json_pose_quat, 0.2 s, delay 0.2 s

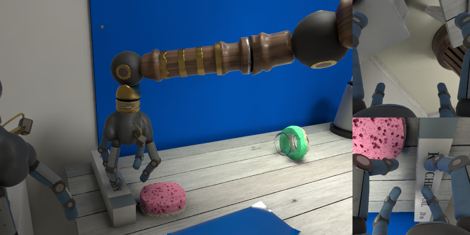R 814 -154 73, 6 -1 -100, 89 45 5, 72, tips 0 -46 179, 45 1 178, 0 45 178, -46 0 179. L 652 179 142, 0 0 -100, 0 -100 0, 195, tips 0 110 179, 110 0 179, 0 -110 179, -110 0 179. Camera 223 224 455, 70 -65 -31, -67 -74 3
{"right": {"position": [0.814, -0.154, 0.073], "rotation": [0.032, 0.523, 0.852, 0.011], "gripper": 0.072, "thumb": [0.000, -0.046, 0.179], "index": [0.045, 0.001, 0.178], "middle": [0.000, 0.045, 0.178], "ring": [-0.046, 0.000, 0.179]}, "left": {"position": [0.652, 0.179, 0.142], "rotation": [0.000, 1.000, 0.000, -0.001], "gripper": 0.195, "thumb": [0.000, 0.110, 0.179], "index": [0.110, 0.000, 0.179], "middle": [0.000, -0.110, 0.179], "ring": [-0.110, 0.000, 0.179]}}

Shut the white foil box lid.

{"right": {"position": [0.814, -0.155, 0.072], "rotation": [0.034, 0.523, 0.851, 0.008], "gripper": 0.081, "thumb": [0.000, -0.052, 0.179], "index": [0.053, -0.001, 0.179], "middle": [0.000, 0.052, 0.178], "ring": [-0.052, 0.000, 0.179]}, "left": {"position": [0.653, 0.179, 0.141]}}
